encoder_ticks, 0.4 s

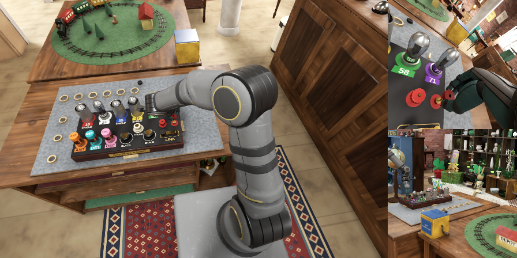R joints -6 31 29 108 109 -48 -68, 493 160 112, 0 0 -100, 86 -50 0, 19, tips 13 23 104, 18 54 106, 3 54 105. Torso joints 520. Base. Head -9 56. Camera 10 149 724, 55 -8 -83, -15 -99 0
1976,2400,2374,3281,3286,1497,1275,19,13,23,104,18,54,106,3,54,105,520,0,0,2048,1950,2687

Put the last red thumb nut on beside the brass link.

1976,2402,2372,3285,3280,1503,1278,4,13,33,102,18,47,104,4,50,104,520,0,0,2048,1950,2687
